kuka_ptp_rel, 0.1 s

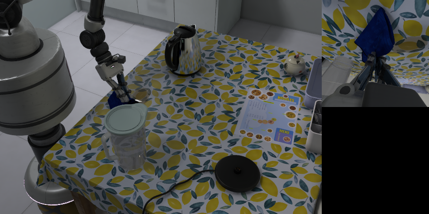R joints 19 59 139 -139 45 21, 306 -221 73, 13 -53 -84, 97 23 0, 5. Torso joints 126. Camera -107 -1174 949, 38 63 -68, 83 -56 -6

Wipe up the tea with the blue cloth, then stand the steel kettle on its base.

PTP_REL {A1 0.10, A2 1.59, A3 -1.45, A4 -1.74, A5 0.34, A6 -0.71}
GRIP(0.0)
